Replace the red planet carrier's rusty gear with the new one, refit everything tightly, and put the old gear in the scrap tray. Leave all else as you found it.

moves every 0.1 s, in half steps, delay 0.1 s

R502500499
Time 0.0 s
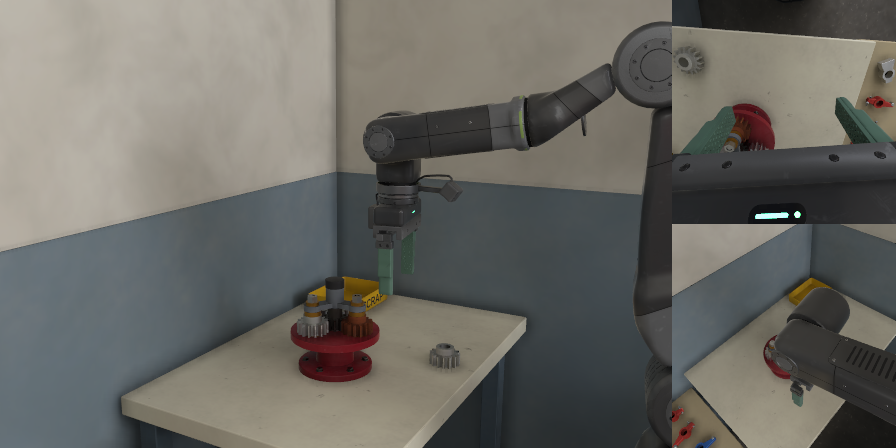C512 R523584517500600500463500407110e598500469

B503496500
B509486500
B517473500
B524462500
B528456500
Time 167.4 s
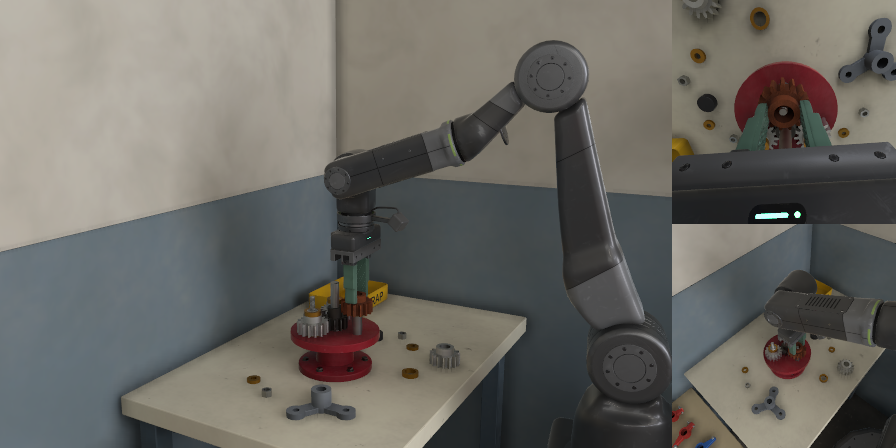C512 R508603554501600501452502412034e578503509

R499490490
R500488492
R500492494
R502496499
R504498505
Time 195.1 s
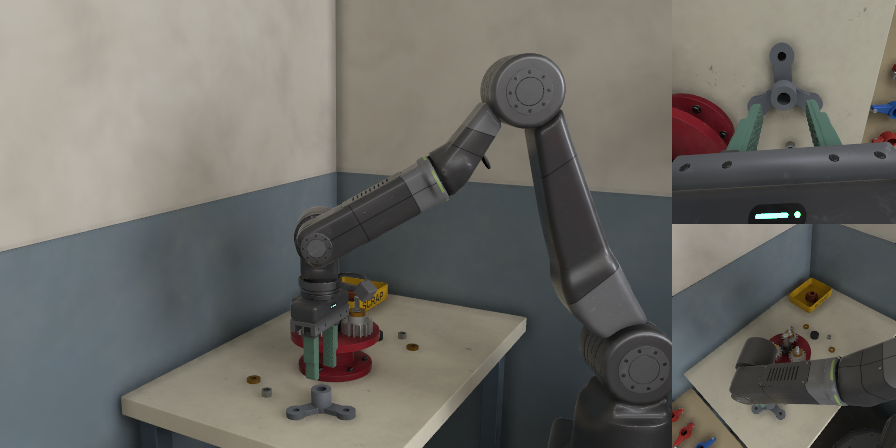C512 R492626517500600500452500412047e562509499

R500548500
R501528502
R503512501
hold
hold
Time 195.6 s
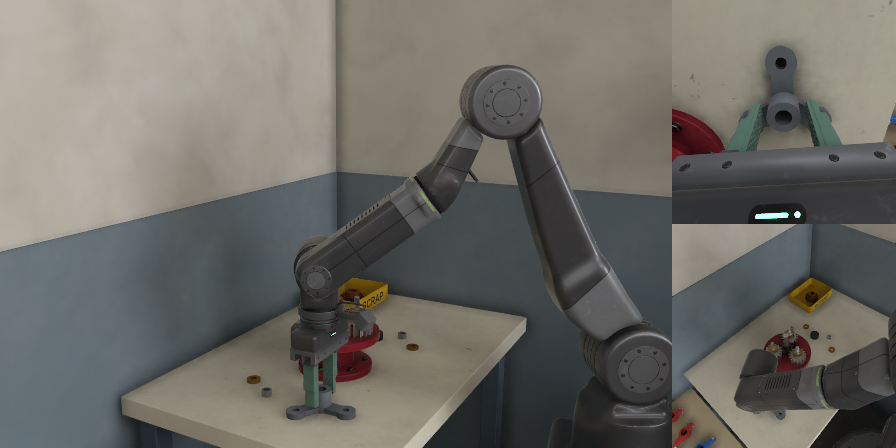C512 R492634517500600500452500412047e557512499

R502498499501500502460
R502498499500500500460
R502498499498500501460
hold
hold
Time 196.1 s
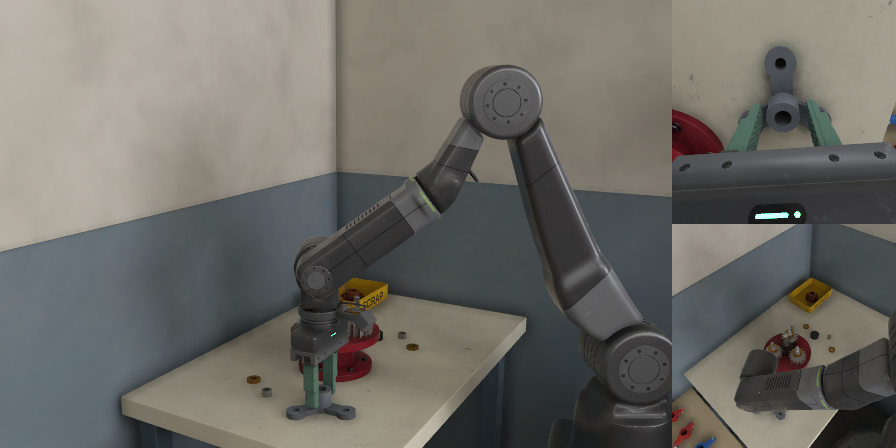C512 R492634517500600500452500412037e557511499

R502498499500500500490
R503498501500500500490
R503498501500500500490
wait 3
R502486499
R502470499
R502444499
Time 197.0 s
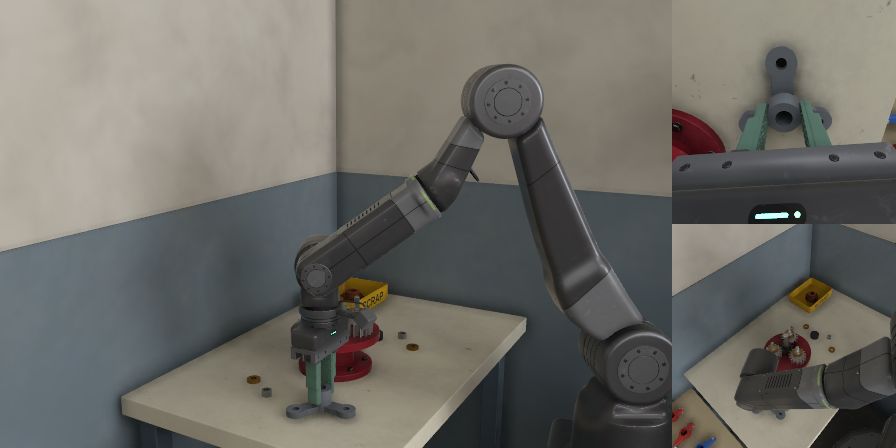C512 R492631517500600500452500412034e559511499

R502418499
R503402501
R503398503
R504398511
R504400520
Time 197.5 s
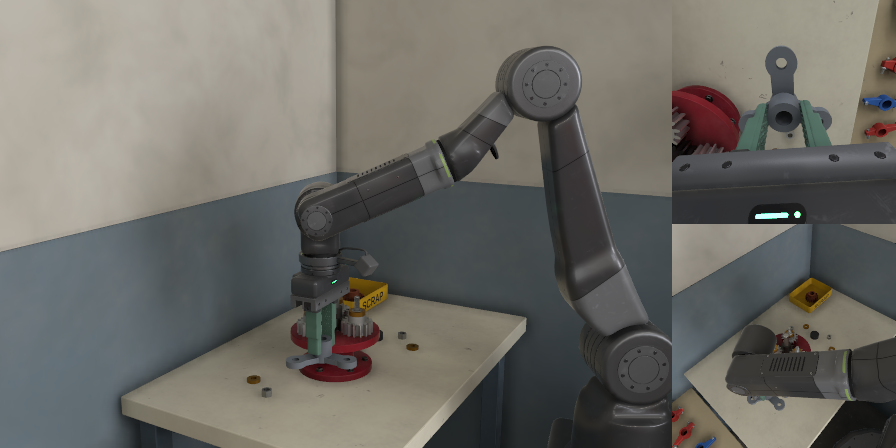C512 R492606518500600500452500412034e572504499

R505408538
R509420556
R511446576
R513470590
R514488598
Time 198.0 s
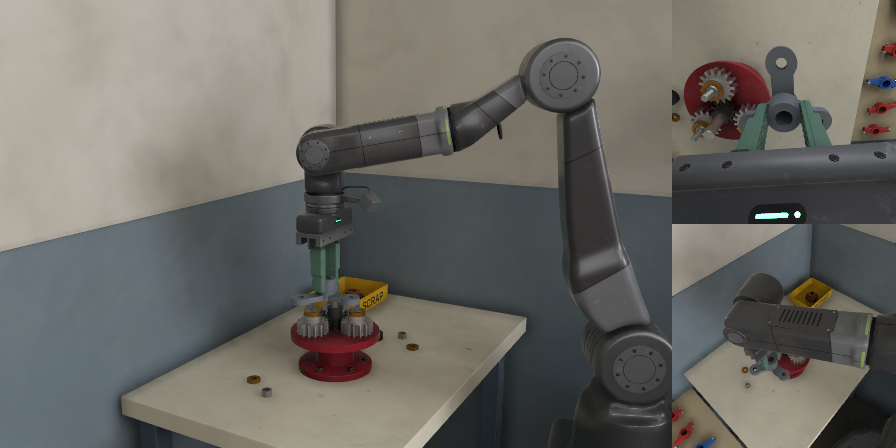C512 R494589535500600499452499412034e577503504

R515494598
R514498592
R512498580
R511502555
R508504531
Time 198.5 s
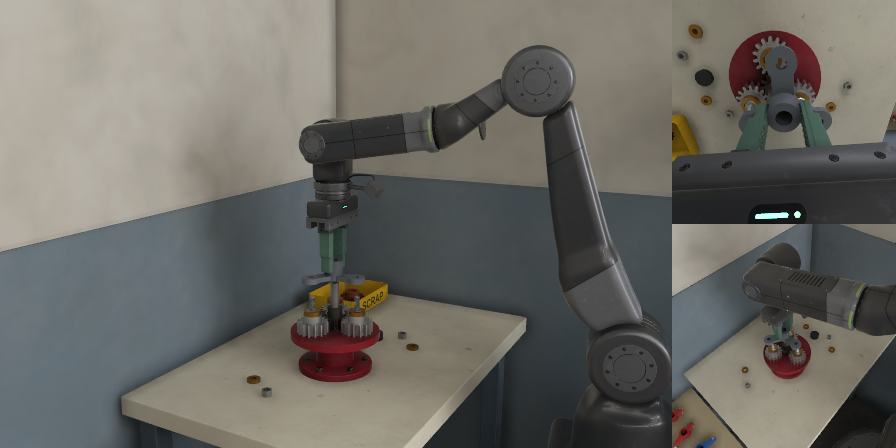C512 R498590559500600499452499412034e574505511

R504502511
hold
hold
hold
hold
R502498499
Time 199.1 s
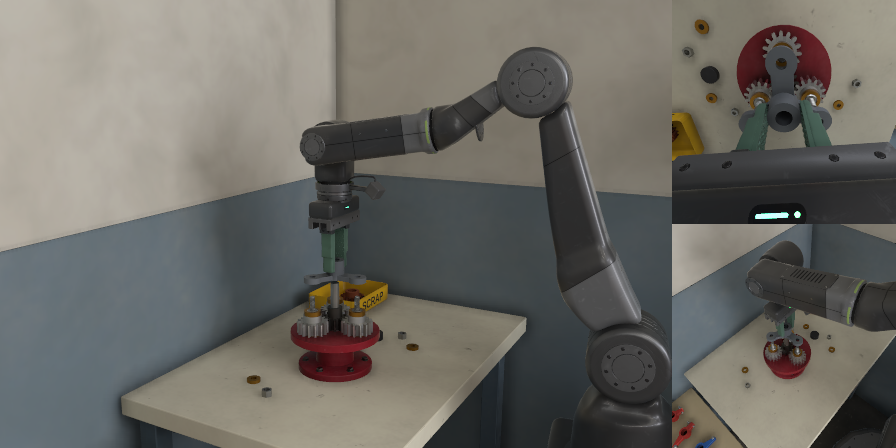C512 R498590560500600500452500412034e573505512

R499502498
R499504498
R501506497
R504506499
R502506499
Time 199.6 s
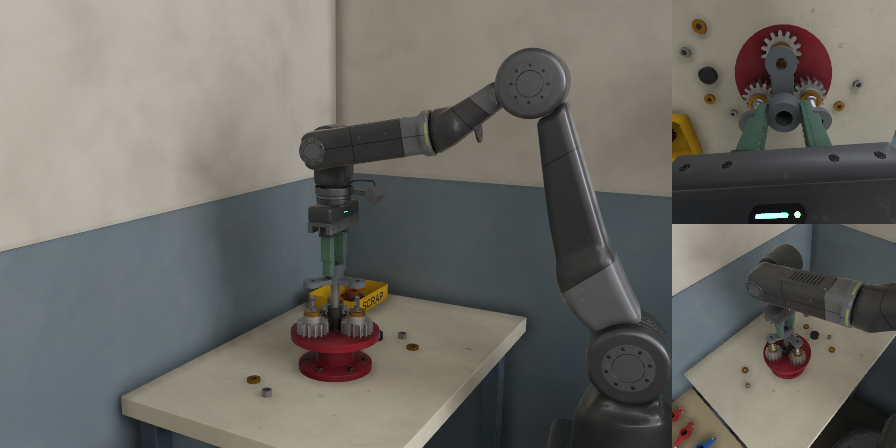C512 R498593560500600500452500412034e572506512

R502506499
R502506499
R502504499
R502504499
R502506499
